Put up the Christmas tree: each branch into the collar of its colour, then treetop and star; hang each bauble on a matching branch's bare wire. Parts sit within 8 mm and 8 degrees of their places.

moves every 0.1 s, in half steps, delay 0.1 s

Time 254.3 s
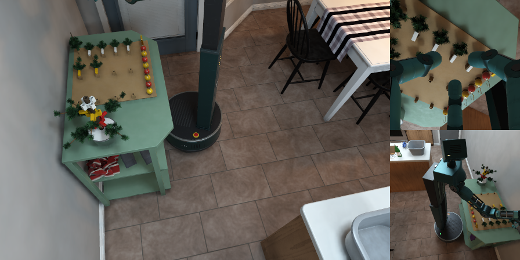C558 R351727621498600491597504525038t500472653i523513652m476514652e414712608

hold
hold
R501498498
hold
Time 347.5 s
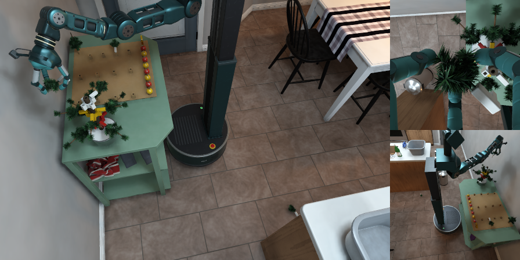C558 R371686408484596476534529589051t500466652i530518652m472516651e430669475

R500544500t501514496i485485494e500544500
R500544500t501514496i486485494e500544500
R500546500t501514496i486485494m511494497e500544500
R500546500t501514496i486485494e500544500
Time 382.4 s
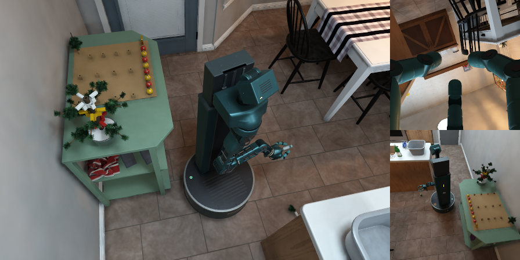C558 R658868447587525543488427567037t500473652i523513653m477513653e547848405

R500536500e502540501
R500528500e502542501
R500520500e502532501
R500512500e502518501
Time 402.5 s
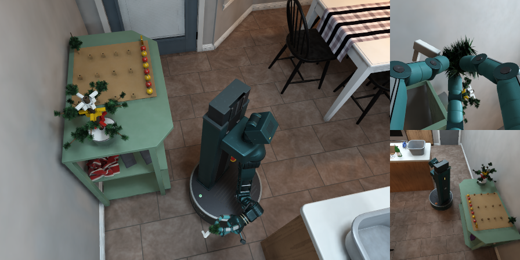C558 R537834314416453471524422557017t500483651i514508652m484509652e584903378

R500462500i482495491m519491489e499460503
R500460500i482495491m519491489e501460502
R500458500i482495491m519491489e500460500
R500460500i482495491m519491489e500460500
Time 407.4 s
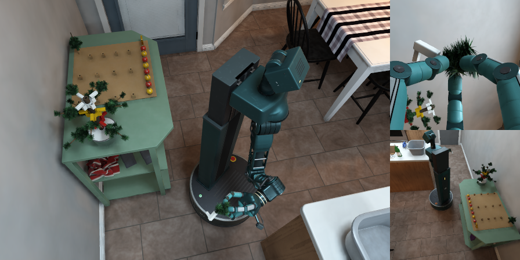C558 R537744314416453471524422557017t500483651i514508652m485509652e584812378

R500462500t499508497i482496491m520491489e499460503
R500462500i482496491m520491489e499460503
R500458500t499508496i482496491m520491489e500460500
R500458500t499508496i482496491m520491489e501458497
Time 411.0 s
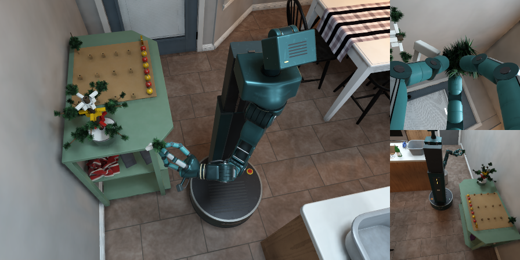C558 R476719362420453537557422525017t500483651i514508652m485509652e556785376

Ri481497491m520492489 B500500488
R502498499500498500500t499508497i481497491m520492489 B501500495
Rt499508497i481497491m520492489 B502500493
R501500498i481497491m520492489 B504500485
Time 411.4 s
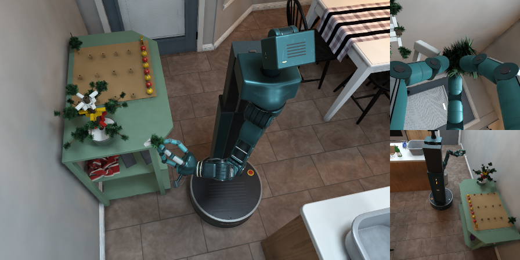C558 R474718364421453539558422523017t500483652i514508652m485509652e554785376

Rt499508496i481497491m520492489 B506500476
Rt499508496i481497491m520492489 B507500469
Rt499508496i481497491m520492489 B509500461
R500500502t499508496i481497491m520492489 B511499454
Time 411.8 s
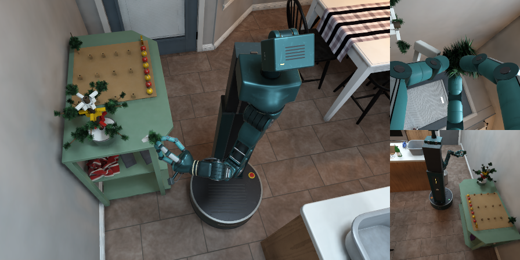C558 R471719369424453545559422519017t500483652i514508652m485509652e552785375

Ri481497491m520492489 B513499448
Rt499508497i481497491m520492489 B514499443
Rt499508497i481497491m520492489 B515499437
Rt499508497i481497491m520492489 B516499432
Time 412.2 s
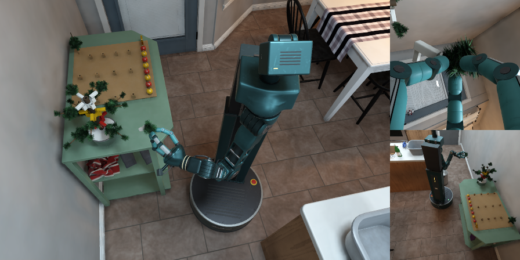C558 R465719380432453557562422509017t500483652i514508652m485509652e546785373

R498500502500502500500t499508496i481497491m520492489 B517499428
Rt499508496i481497491m520492489 B518499425
R500500500t499508496i481497491m520492489 B519498422
Ri481497491m520492489 B519498419
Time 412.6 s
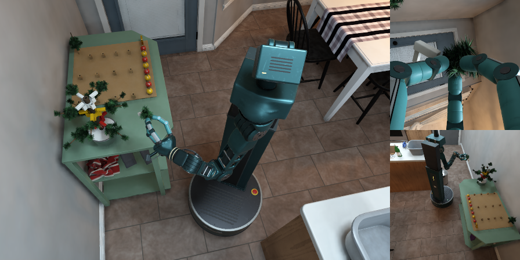C558 R459719396447453571562422494017t500483652i514508652m485509652e537785371

Ri481497491m520492489 B520498419
Ri481497491m520492489 B520498419
Ri481497491m520492489 B520498419
Ri481497491m520492489 B519498419
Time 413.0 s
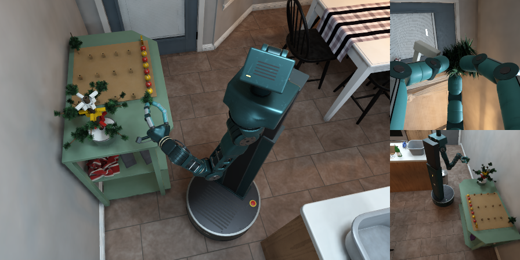C558 R457719415467453582558422479017t500483651i514508652m485509652e527785371

Ri481497491m520492489 B519498420
Ri481497491m520492489 B518498423
Ri481497491m520492489 B518498427
Ri481497491m520492489 B517498430
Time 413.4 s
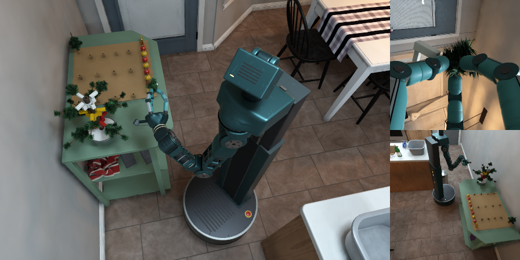C558 R460719433488453587552422465017t500483651i514508652m485509652e517785373

Ri481497491m520492489 B516498435
Ri481497491m520492489 B514499440
Ri481497491m520492489 B513499445
Ri481497491m520492489 B512499450
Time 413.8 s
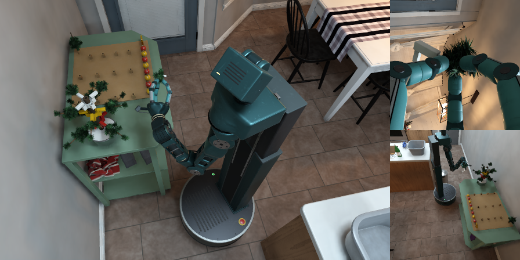C558 R466719446505453588544422456017t500483651i514508652m485509652e509785377

Ri481497491m520492489 B510499457
R498500499i481497491m520492489 B508499465
Ri481497491m520492489 B507499471
Ri481497491m520492489 B505499478
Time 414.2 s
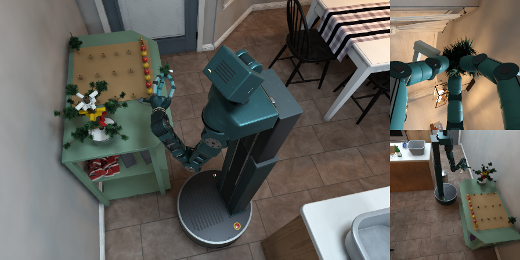C558 R470719454516453587538422451017t500483651i514508652m485509652e505785381

Ri481497491m520492489 B503499486
R499498497500498500500i481497491m520492489
R501498498i481497491m520492489
Ri481497491m520492489
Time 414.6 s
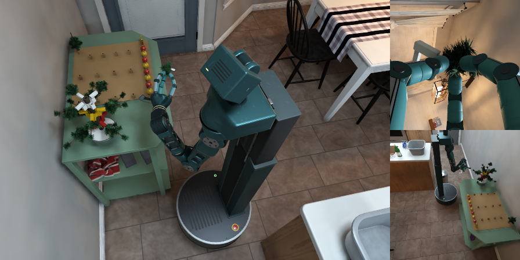C558 R471718456518453587537422450017t500483651i514508652m485509652e503785382

Ri481497491m520492489
Ri481497491m520492489
Ri481497491m520492489
Ri481497491m520492489
R500500500i481497491m520493489
Ri481497491m520493489
Ri481497491m520493489
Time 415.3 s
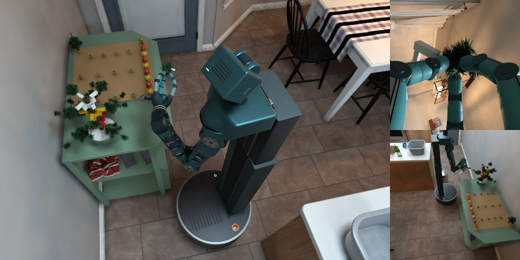C558 R472718456518453587537422450017t500483651i514508652m485509652e504785382

R498500499i481497491m520493489 B500500500
R482500492501500510500i481497491m520493489
R462498482502498520500i481497491m520493489
R438498471504496530500i481497491m520493489
R421500461503496539500i481497491m520493489
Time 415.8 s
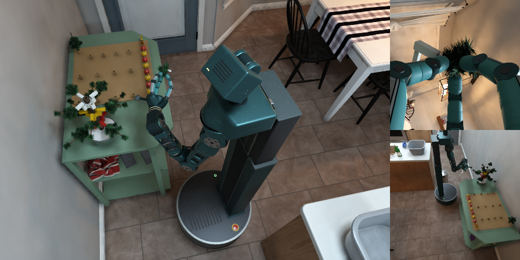C558 R466718454522454586545426450017t500483651i514508652m485509652e501784382

R412498452502494545500i481497491m520493489
R410498448502494545500i481497491m520493489
R411500446500492544500i481497491m520493489
R415500444500492544500i481497491m520493489
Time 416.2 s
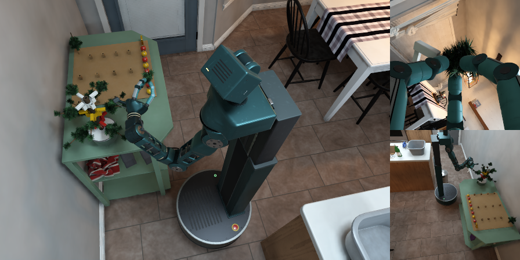C558 R447718443533462587568446451017t500483651i514508652m485509652e487779379

R416498442500490544500i481497491m520493489
R416498442498488543500i481497491m520493489
R417500440497488542500i481497491m520493489
R418500438497488542500i481497491m520493489
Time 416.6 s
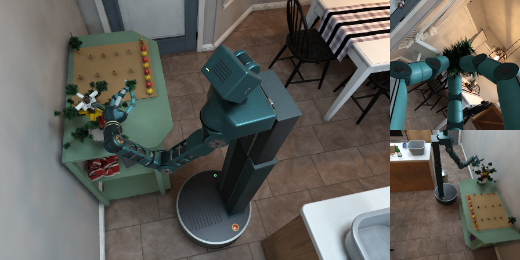C558 R429719430536475590586471457017t500483651i514508652m485509652e474772373

R419500437497486542500i481497491m520493489
R421500436494484543500i481497491m520493489
R425502438491484539500i481497491m520493489
R431502444492484534500i481497491m520493489
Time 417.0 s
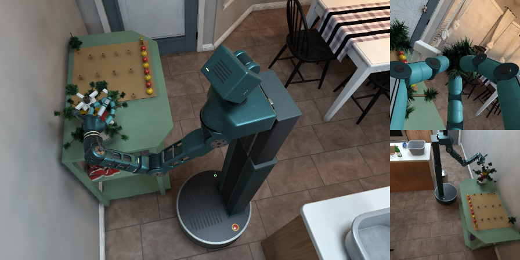C558 R411719417533489594594499467017t500483651i514508652m485509652e464763365

R448504458492488526500i481497491m520493489
R465504473493492517500i481497491m520493489
R483502486495494509500i481497491m520493489
Ri481497491m520493489
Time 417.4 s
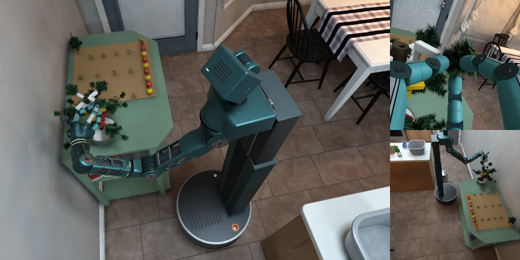C558 R400720408526500597596513474017t500483651i514508652m485509652e458755360

Ri481497491m520493489
Ri481497491m520493489
Ri481497491m520493489
R501504503502500501500i481497491m520493489
R501508503504498500500i481497491m520493489
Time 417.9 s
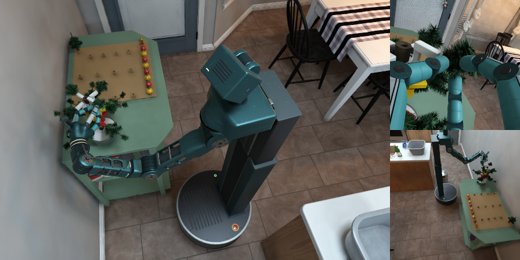C558 R400720408525500597596513475017t500483651i514508652m485509652e458755359

R502512501i481497491m520493489
R500516500i481497491m520493489
R500520500502500501500i481497491m520493489
R500522500t499508497i481497491m520493489
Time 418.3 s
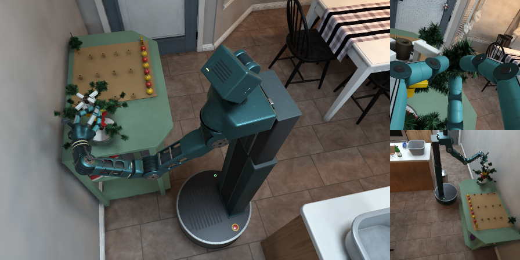C558 R400723408524498597596514476017t500483651i514508652m485509652e460757360

R499526502501500503500t499507497i481497491m521493489
R498528503501500503500t499507497i481497491m522492487
R497520505t499508496i481496491m522492487
Rt499508496i481496491m520493488
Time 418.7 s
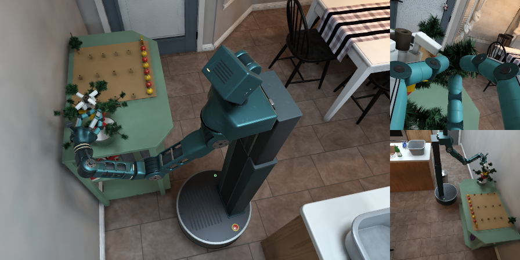C558 R401727407524497597596517476016t500482652i514508652m487508651e462759360

Rt499508496i481496491m518494490
Rt499504498i487497494m513498494
Rt500502500i492498497m507499498
R497502505i492497496m506500498
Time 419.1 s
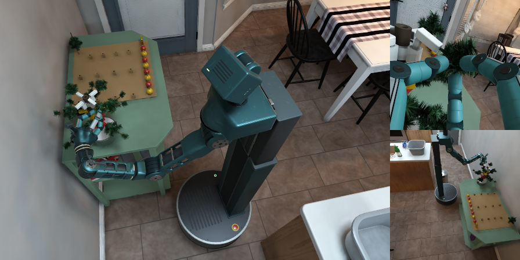C558 R401728408524497597596517476015t500482651i514508652m488507650e462760360

R497500505t500503499i492497496m506500498
R497490505i492497496m507500498
R498480503i491497496m507500497
R498474503i491497496m507500498
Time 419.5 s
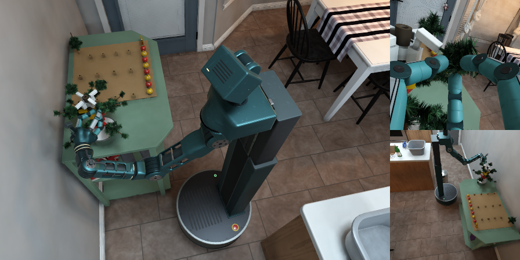C558 R401727408525497597596516476016t500482652i514508653m487508651e462759360

R498474503i492497497m506500498
R497476505i493497497m505500499
R497480505t500503499m503498499
hold
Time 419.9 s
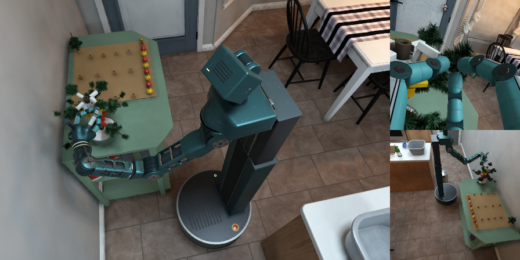C558 R400722408525497597596516476010t500484651i510506651m490506650e460757360

Rt500502499i497498498m502499499
Rt500503499i497498499m503498499
Rt500498502i503502503m497502503
Rt500500502i502501503m499501503
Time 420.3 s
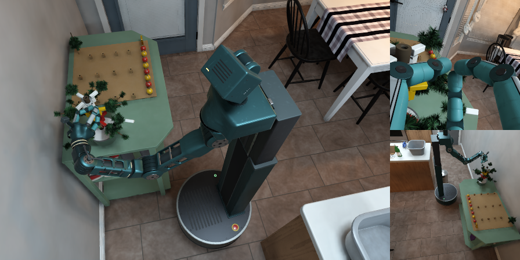C558 R400720408525497597596516476004t500487650i507504649m492505649e459757360

Rt500501502i500500502m500500502
Rt500503501i498499501m503498501
Rt500504500i497498500m504498500
Rt500505500i496498500m504498500
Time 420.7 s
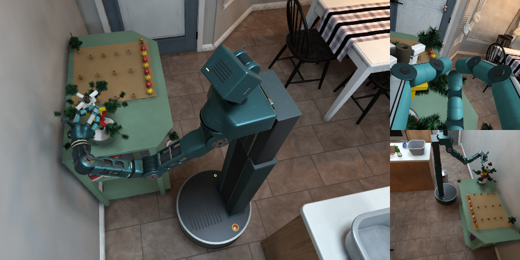C558 R400720408525497597596516476005t500487652i508505652m491505652e460757360

Rt500505500m504498500
Rt500505500
Rt500502499i496498498m504498498
Rt500505497i493496496m507496496
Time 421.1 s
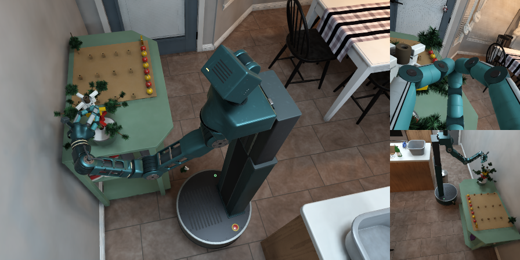C558 R400720408525497597596516476000t500491653i507504653m493504654e460757360

hold
Rt500505498
hold
hold
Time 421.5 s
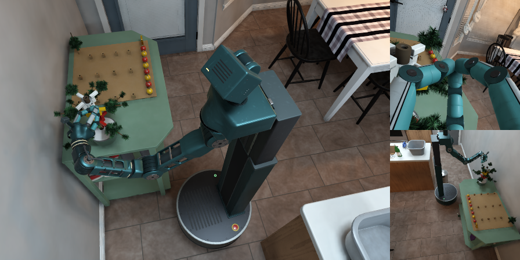C558 R400720408525497597596516476000t500492653i507504653m493504653e460757360

Ri493496497
hold
hold
hold
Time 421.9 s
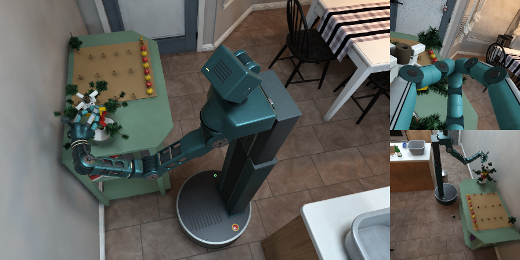C558 R400720408525497597596516476000t500492653i506504654m493504653e460757360

Rt500504498 E498500
E485500
Ri494497496 E461500
E431500
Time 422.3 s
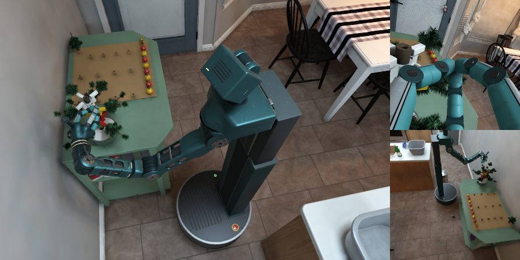C558 R400720408525497597596516476000t500492653i506504654m493504653e460757360

E401501
E375501
Rm506497497 E355502
E342502
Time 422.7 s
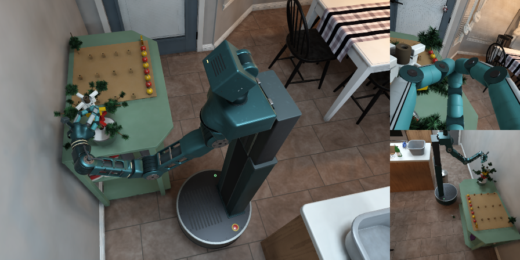C558 R400720408525497597596516476000t500492653i506504653m493504653e460757360

E338502
E343502
E356501
E376501
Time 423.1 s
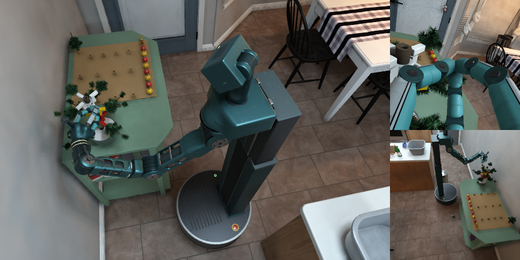C558 R400720408525497597596516476000t500492653i506504653m493504653e460757360

Ri495497497 E403501
E434501
hold
hold
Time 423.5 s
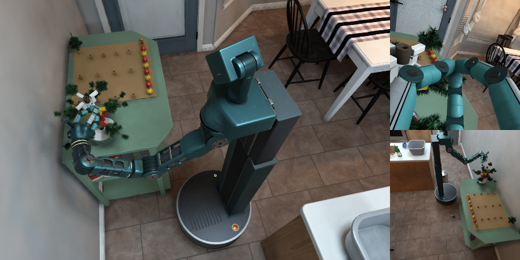C558 R400720408525497597596516476000t500492653i507504653m493504653e460757360

hold
Rm505497497
hold
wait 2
R513490484502494496500t500503498i496498497m504498497
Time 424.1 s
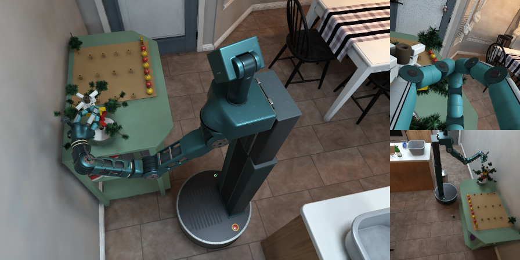C558 R400720408525497597596516476000t500492653i507504653m493504653e460757360

R527482467505490491500t500497499i502501498m498501498
R540472446508482486500t500490499i510506499m490506499
R551464434510474481500t500488500i512507500m488507500
R559460427513468480500
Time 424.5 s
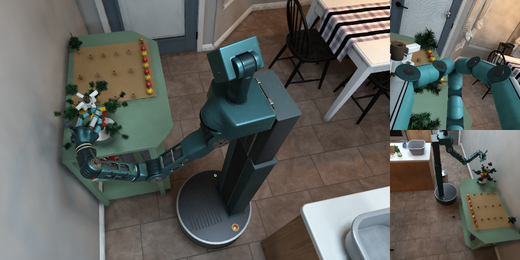C558 R405717402516493598598511484005t500488652i509505652m491505652e464761356

R562458427518466480500
R564458427523462483500i502501500m499501500
R565458428525458486500
R564460432529458488500i499500500
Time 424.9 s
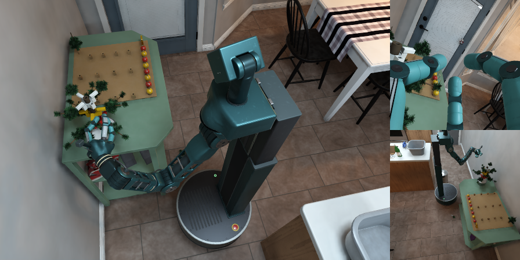C558 R417707385487480597599496512026t500479652i519511652m481511653e478771350

R560462439529460493500
R544470456522470496500
R528480472515480497500m501499500
R512492486509492500500
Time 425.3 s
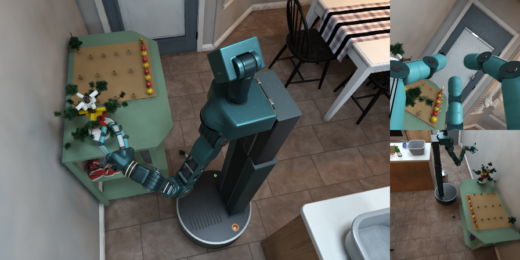C558 R429699372458464584591485539026t500479652i518511652m481511652e491777347

R503498495504498502500
R500500500500500500500
hold
hold
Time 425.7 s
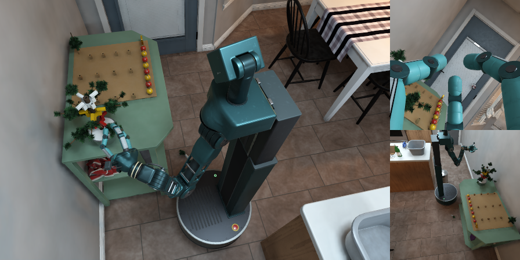C558 R431698370455461580589484542025t500479652i518510652m482510652e493778348

hold
B500500497
B500500492
B500500485
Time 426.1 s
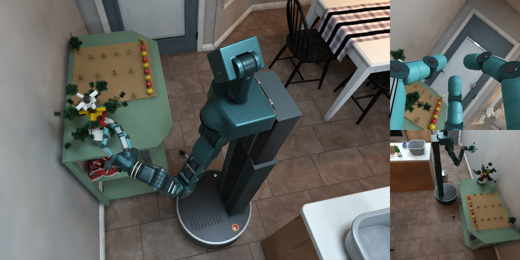C558 R431698371455461581589484542025t500479652i518510652m482510652e493778348

B499500479
R499500502 B499500473
B499500468
B499500463
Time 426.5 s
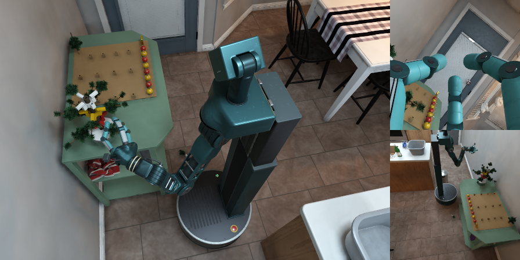C558 R431698379461461584592484535025t500479652i518510652m482510652e491778351

R499500502 B499500458
B499500452
B499500447
B499500443
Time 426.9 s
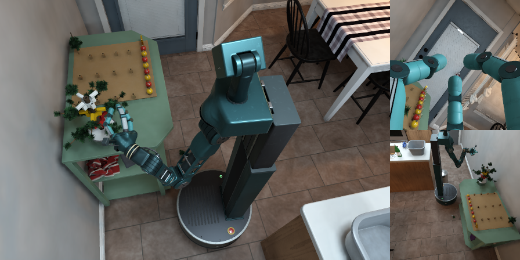C558 R432698394473461588596484523025t500479652i518510652m482510652e489778358

B499500439
B498500435
B498500431
B498500428
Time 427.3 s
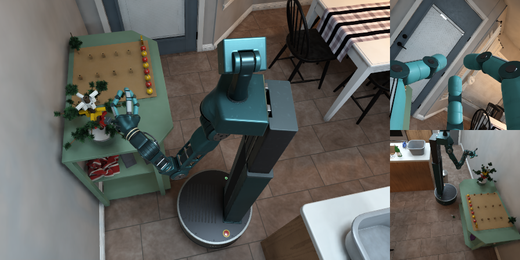C558 R437698415490461592599484504025t500479652i518510652m482510652e486778368

B498500425
B498500422
R500500502500502500500 B498500420
B498500419
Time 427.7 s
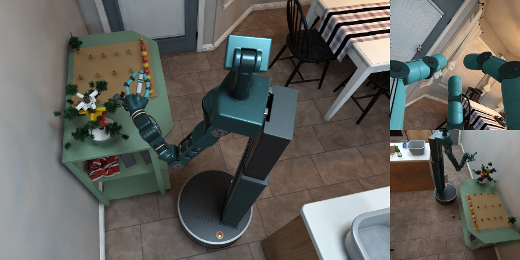C558 R450698439511461591597484481025t500479652i518510652m482510652e486778382

B498500417
B498500415
B498500415
B498500415
